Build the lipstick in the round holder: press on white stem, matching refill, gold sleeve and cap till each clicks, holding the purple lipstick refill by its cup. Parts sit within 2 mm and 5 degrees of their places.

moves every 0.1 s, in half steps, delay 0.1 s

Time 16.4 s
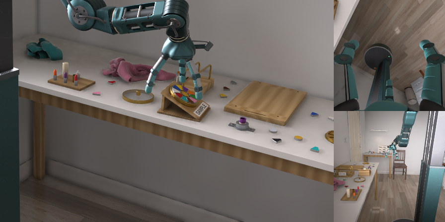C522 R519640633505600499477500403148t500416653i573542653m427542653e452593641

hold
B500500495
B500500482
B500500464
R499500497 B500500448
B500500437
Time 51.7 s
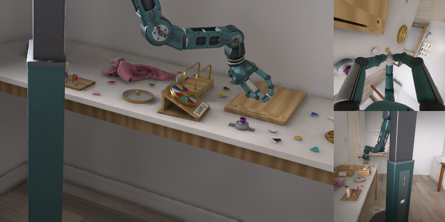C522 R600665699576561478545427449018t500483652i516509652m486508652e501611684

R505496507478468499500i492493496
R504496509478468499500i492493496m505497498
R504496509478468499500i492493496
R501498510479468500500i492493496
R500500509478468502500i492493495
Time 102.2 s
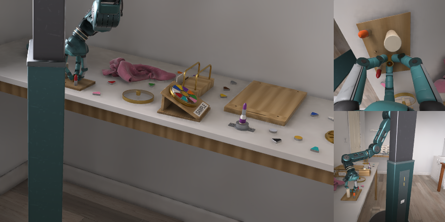C522 R427685766500600500591500541012t500486652i513508652m487507652e459609712

R501476498m513493493
R507458495502504501500
R519444490505506503500
R541436480511514504500
R566436468517520507500
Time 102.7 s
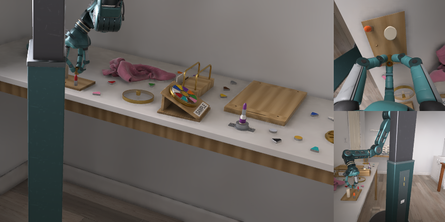C522 R431674764498600504593500537012t500486652i513507652m487507652e462613704

R584444457521526507500
R590456454523528508500
R591466452524530507500
R593472453523530504500
R593476453521530503500
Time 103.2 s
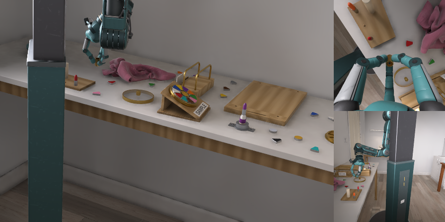C522 R454662753495597525599502513012t500486652i513507652m487507652e468618676

R594480454521532500500
R597482454520532497500
R598484452519532495500
R598486452516534493500
R600488453512534491500
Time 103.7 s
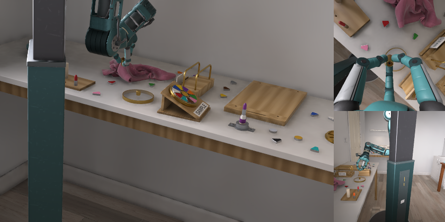C522 R476657742504591541599501488012t500486652i513507652m487507652e462617661

R599490455509534489500
R600490453504534489500
R600492453500536488500
R602494454497536489500
R601494456495534493500
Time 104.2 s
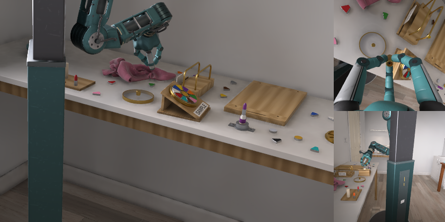C522 R505654729526588540589494455012t500486652i513507652m487507652e451616663

R602496454492534498500
R603496455490534501500
R603496455489534503500
R601496456489534508500
R601498456489534512500
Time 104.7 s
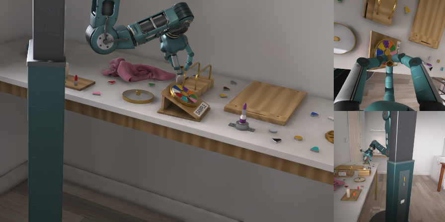C522 R531653716534591524572491431012t500486652i513507652m487507652e464618672

R601500456489532515500
R601500456490532517500
R598500456492532518500
R595502457491530520500
R592504458493528521500
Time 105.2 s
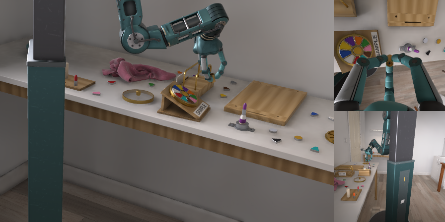C522 R555653705524597510553495415012t500486652i513507652m487507652e485617676

R592506458494528522500
R591508460496528523500
R585512463496528523500
R569516470496522519500
R549520477497516514500
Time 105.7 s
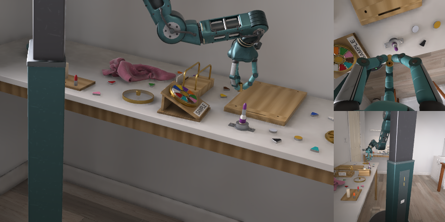C522 R579656694503600501529500404012t500486652i513507652m487507652e517603675

R525522489
R507522495
R498516499
hold
hold
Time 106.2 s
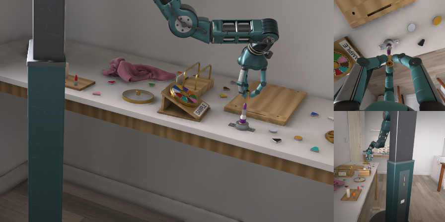C522 R582661692500600500526500403012t500486652i513507652m487507652e521600674

hold
R497504501499500502500t500513493i484490490m517490489
R497510501501500503500t500522487i473484480m527484479
R499518502t500528481i466480471m535480470
R500524500t500528481m535480470
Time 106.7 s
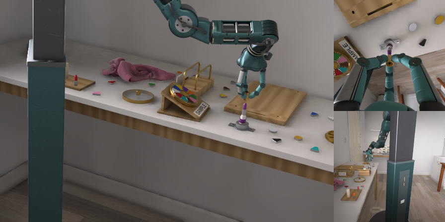C522 R582663692499600501526501403011t500487652i512507651m488507651e521600674

R500526500t500528481i466480471
R500522500
R500524500
R500526500
R500524500
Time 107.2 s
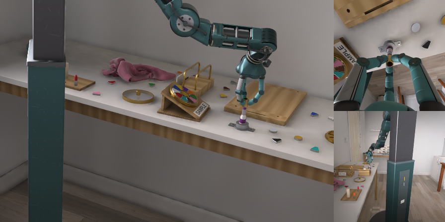C522 R582669692499600501526501404011t500487651i512507651m488507651e522599674

R500522500
R500524500
R500528500
R500532500
R500532500
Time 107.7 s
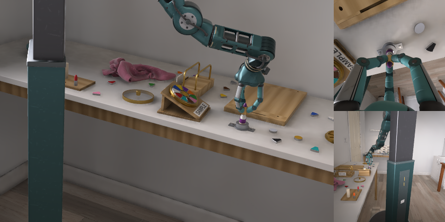C522 R582676692499600501526501404011t500487651i512507651m488507651e524598674

R500526500
R497530498
R498530499
R498526499
R498514499
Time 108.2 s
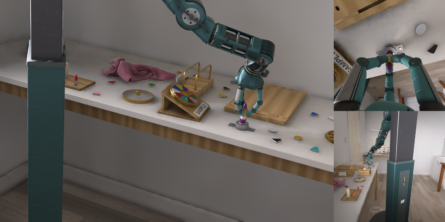C522 R582677692500600501526501404010t500487651i512507650m488507651e527595674

R497498498
R498490499
R498484499
R498484499
hold
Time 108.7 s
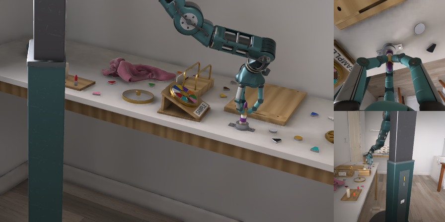C522 R582675692499600501526501404011t500487651i512507651m488507651e524598674

hold
hold
hold
hold
hold
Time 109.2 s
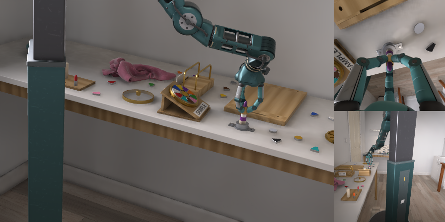C522 R582675692499600501526501404011t500487651i512507651m488507651e524598674

hold
R500510500
R500520500t500522487i473484479m528484479
R502516501t500508497i490494495m510494495
Rt500499500i500500501m500500501
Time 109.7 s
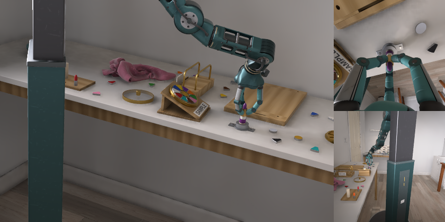C522 R582677692499600501526501404011t500487651i512507651m488507651e525597674

R498504499t500499500i501501500m499500500
Rt500499499m499501499
Rt500499499i502501499m499501499
Rt500495500i504502500m496503500
Rt500493500i506503500m494503500
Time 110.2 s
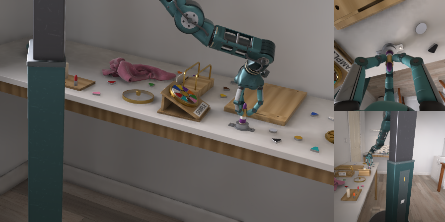C522 R582677692499600501526501404018t500483651i515509651m485509652e525597674

Rt500494501i504502501m495503501
Rm498501501
R500498500
R502490501
R500478500
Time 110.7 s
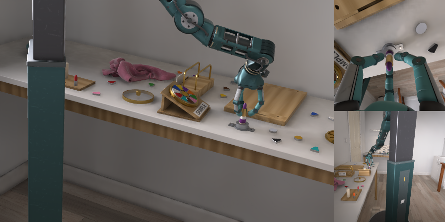C522 R582677692499600501526501404028t500477652i519511652m481511653e525597674

R500462500
R497452501t500498500i502501500m498501500
R490452510500500496500
R477460524501498489500t500499500
R454468545505494482500
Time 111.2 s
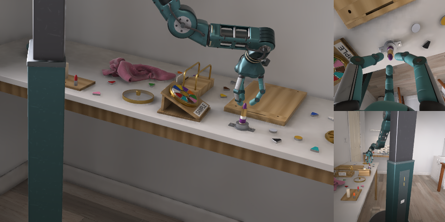C522 R580666694503600501527500404032t500476652i521512652m479512653e517603675

R437474563507492474500
R425480573509490471500
R422484578512490475500
R422490578514490478500
R425492577515490481500
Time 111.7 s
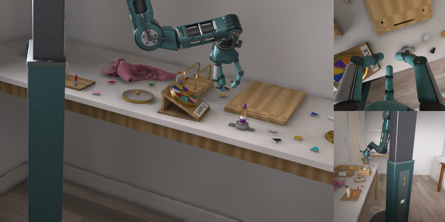C522 R562660713525596511535502406032t500476652i521512652m479512653e490615678

R424494574516490484500
R422496573518492489500
R420498572517492494500
R419496571516490495500
R418498569517490498500
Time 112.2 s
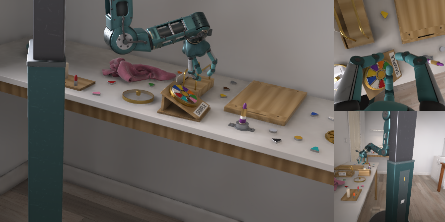C522 R542659733533591526543511410032t500476652i521512652m479512653e471618675

R417498566515490502500
R415500562513490505500
R412498559514490508500
R409500557513490510500
R408500554510490510500
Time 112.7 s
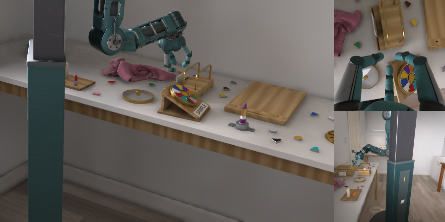C522 R519658750526588540549523416032t500476652i521512652m479512653e463618669

R405500550508490511500
R406500546507490513500
R403500542506490515500
R401500538503490515500
R398502535499490513500
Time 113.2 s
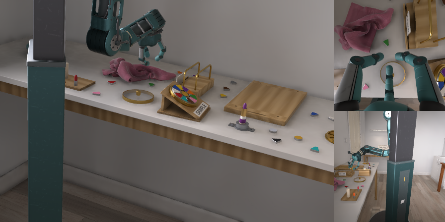C522 R496658761514588545553532421032t500476652i521512652m479512653e463618665

R399502533497490514500
R398502530495490513500
R396502526490490513500
R396502522489492512500
R394502521485492510500
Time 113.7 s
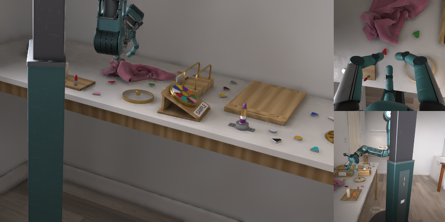C522 R465659769499592540556533424032t500476652i521512652m479512653e468618668

R393504518482490508500
R394506516481490505500
R394508514478490502500
R394510514475490500500
R393512516472490496500
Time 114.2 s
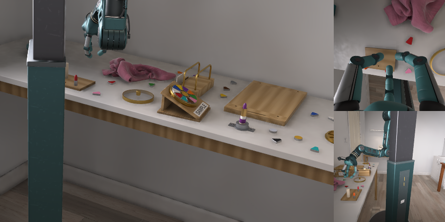C522 R437661773494598521561520424032t500476652i521512652m479512653e466618684

R396518513472492493500
R409524511473492492500
R429528508479492493500
R458528506487496495500
R483526502
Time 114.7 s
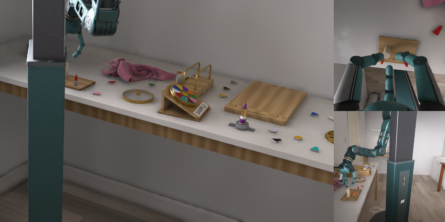C522 R417667775500600501567501426032t500476652i521512652m479512653e457613700

R498516499
hold
hold
hold
R499510502500498500500
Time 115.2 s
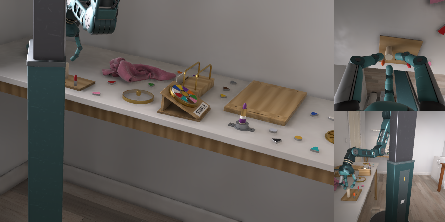C522 R416670775500600500567500425032t500476652i521512652m479512653e455612702

R500522500
R500532500
R501538498
R500534500
R500528500
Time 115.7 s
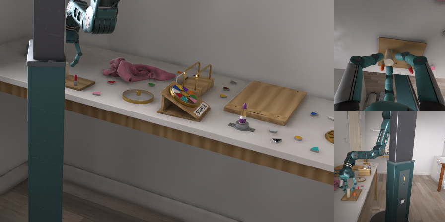C522 R416677775500600500567499426032t500476652i521512652m479512653e455612703

R500520500
R500514500
R500508500
R500502500
hold
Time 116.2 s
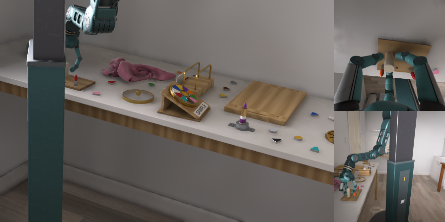C522 R416681776500600500567500426032t500476652i521512652m479512653e455612703

hold
Rt500502500i498499500m503498500
Rt500504500i496498500m505497500
Rt500504500
Rt500504500i496498500m505497500
Rt500504500i496498500m505497500
Rt500504500i496498500m505497499
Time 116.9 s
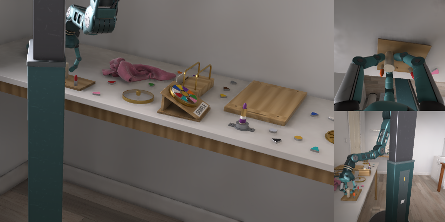C522 R416681775500600500567500426023t500480652i518510652m484509653e455612703

Rt500501500i499499500m502499499
Rt500504498i494497497m507496496
Rt500508496i489494494m512493493
Rt500511495i486492492m514492492
R500498500
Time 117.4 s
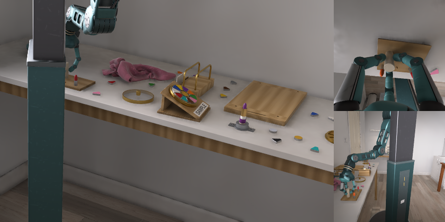C522 R416681775500600500567500426018t500482652i516509652m486508652e455612703

R500488500
R501474498
R508456498503500502500t500506497i492495496m509495496
R520440497505502503500
R547430494512506507500
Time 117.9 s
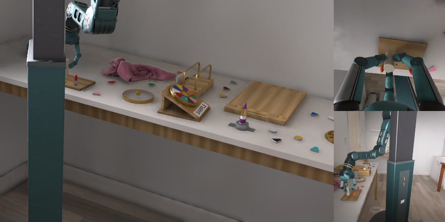C522 R417676775500600501567501426017t500482652i515509652m486508652e456613702

R574432491520508509500t500508496i490494495m511494494
R593444486525510509500t500509496i489493494m512493493
R605454485528512507500t500510495i488493493m513492492
R609464485528512504500m513492493
R609472485525510500500
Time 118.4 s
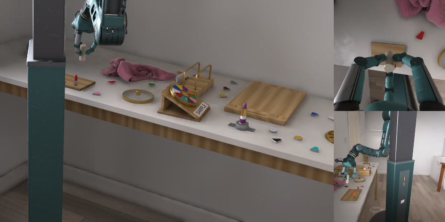C522 R435660773493598519561519423017t500482652i515509652m486508652e465618685

R609480485523510497500
R610484484521512496500
R609486481518512492500
R608488478515510490500
R608490476511510488500
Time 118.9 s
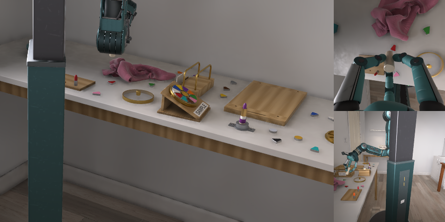C522 R467654769499591541554535423017t500483652i515509652m486508652e467618667

R609490474508512486500
R606492470506512485500
R605492467503512486500
R604494462499510486500
R603494459497510485500
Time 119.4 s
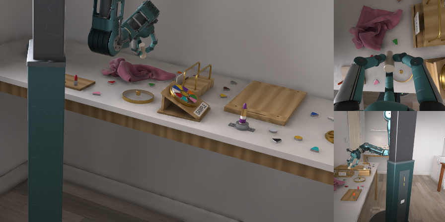C522 R493651762512588546550534421017t500483652i515509652m486508652e463618665

R602494454494512485500
R599494450493512487500
R598496447491512488500
R596496444488512489500
R593496440486512492500
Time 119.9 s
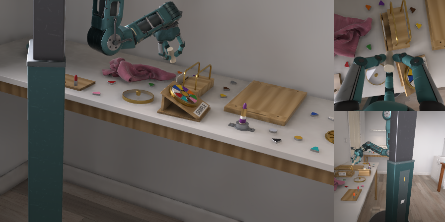C522 R522650748528588539545524414017t500483652i515509652m486508652e464618671

R591498436486512497500
R588498433485510498500
R586498429484510500500
R585498426483512502500
R583498425483512506500
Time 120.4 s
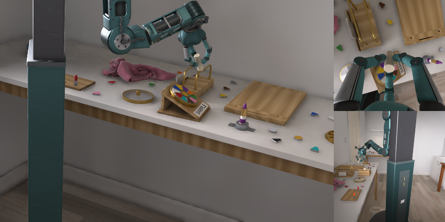C522 R544649731532591527538513409017t500483652i515509652m486508652e473618676

R581498424482512511500
R581500421482512515500
R581502421485512519500
R581504421485512523500
R579508420487512527500
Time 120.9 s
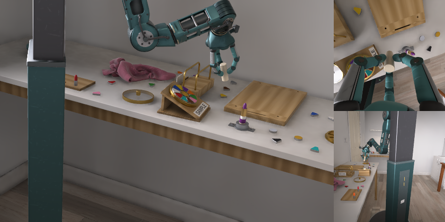C522 R567650708522597509526503404017t500483652i515509652m486508652e499612677

R574512425489512528500
R561516440493510526500
R545520456494506519500
R523524476497504510500
R507524492
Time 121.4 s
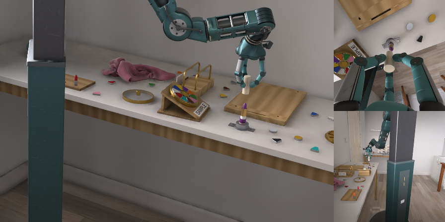C522 R582654692500600500518500402017t500483652i515509652m486508652e520601674

R498516499
R497506501i488492494
hold
hold
R500504500t500513494i484490491m516490490
